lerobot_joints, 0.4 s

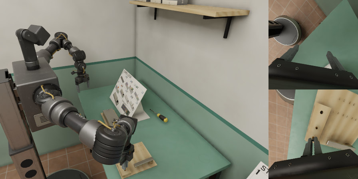R joints 100 77 -125 127 -69 -13 -155, 325 -464 54, 0 -1 -100, 93 37 0, 8. L joints 114 49 -125 135 -68 0 104, 387 322 144, 0 0 -100, 92 39 0, 96. Torso joints 739. Base. Camera 5 -1038 874, 48 73 -48, 84 -54 1
{"right_j1.pos": 100.4, "right_j2.pos": 77.3, "right_j3.pos": -124.6, "right_j4.pos": 127.2, "right_j5.pos": -68.9, "right_j6.pos": -13.0, "right_j7.pos": -154.7, "right_grip.pos": 7, "left_j1.pos": 114.0, "left_j2.pos": 49.2, "left_j3.pos": -124.7, "left_j4.pos": 134.8, "left_j5.pos": -67.7, "left_j6.pos": -0.1, "left_j7.pos": 103.8, "left_grip.pos": 87, "t1.pos": 739.2, "forward.pos": 0.0, "left.pos": 0.0, "turn_left.pos": 0.0}

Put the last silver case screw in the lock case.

{"right_j1.pos": 99.9, "right_j2.pos": 63.8, "right_j3.pos": -120.7, "right_j4.pos": 131.2, "right_j5.pos": -70.6, "right_j6.pos": -10.9, "right_j7.pos": -151.7, "right_grip.pos": 0, "left_j1.pos": 114.0, "left_j2.pos": 49.3, "left_j3.pos": -124.7, "left_j4.pos": 134.6, "left_j5.pos": -67.7, "left_j6.pos": -0.1, "left_j7.pos": 103.6, "left_grip.pos": 87, "t1.pos": 739.2, "forward.pos": 0.0, "left.pos": 0.0, "turn_left.pos": 0.0}
